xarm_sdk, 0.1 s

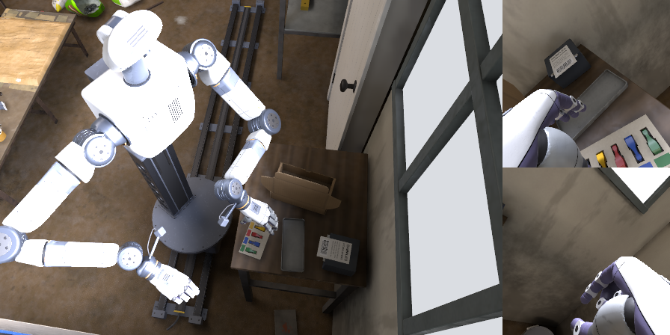R 499 -330 223, 37 7 -93, 91 16 38, 11, tips 15 28 124, 15 65 125, 6 44 75, -10 41 66, -21 39 59. L 505 -16 115, 2 -5 -100, -94 -34 0, 96, tips 15 11 123, 21 -104 125, 4 -105 125, -13 -105 122, -28 -103 103. Base. Camera 812 -361 1435, -32 35 -88, 77 63 -3
right.set_servo_cartesian([498.8, -330.3, 223.1, 157.8, -0.3, 100.0])
right.set_gripper_position(95)
right.move_thumb(14.6, 28.5, 124.4)
right.move_index(15.4, 64.7, 125.2)
right.move_middle(6.2, 43.7, 74.6)
right.move_ring(-10.3, 40.6, 65.7)
right.move_little(-21.2, 38.9, 59.5)
left.set_servo_cartesian([504.5, -16.2, 115.2, -179.9, -3.3, -69.9])
left.set_gripper_position(850)
left.move_thumb(15.1, 10.7, 123.2)
left.move_index(21.1, -104.5, 124.6)
left.move_middle(4.0, -104.7, 125.3)
left.move_ring(-12.5, -105.2, 121.6)
left.move_little(-28.2, -103.1, 102.9)
base.move(0.0, 0.0, 0.0)

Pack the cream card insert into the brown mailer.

right.set_servo_cartesian([498.7, -330.4, 223.3, 157.8, -0.3, 100.0])
right.set_gripper_position(93)
right.move_thumb(14.7, 28.4, 124.3)
right.move_index(15.3, 64.4, 125.1)
right.move_middle(6.1, 43.8, 74.8)
right.move_ring(-10.4, 41.2, 65.2)
right.move_little(-21.5, 39.0, 59.6)
left.set_servo_cartesian([504.8, -22.4, 70.8, -180.1, -0.1, -71.6])
left.move_thumb(15.0, 10.6, 123.2)
left.move_index(21.1, -104.1, 124.8)
left.move_middle(4.0, -104.2, 125.3)
left.move_ring(-12.6, -104.9, 121.5)
left.move_little(-28.2, -103.4, 103.2)
